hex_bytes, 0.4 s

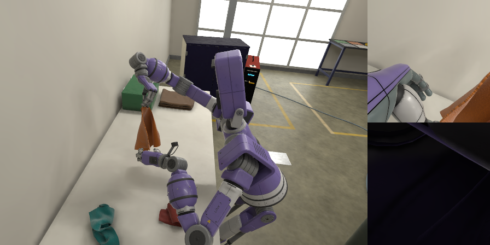R -139 569 1017, -20 90 -37, 85 -3 -53, 0, tips 17 38 125, 22 53 127, 2 48 125, -12 46 122. L -107 743 872, -18 42 89, 98 0 19, 48, tips 15 -15 124, 21 -79 125, 4 -78 125, -13 -79 122. Base. Camera 991, 5 54 84, 100 -9 0

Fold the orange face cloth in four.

800800800800800800FFF800800800800800800800800800800800800837872903800800800B8080E7587E78008617F48008337F380080E801800800800
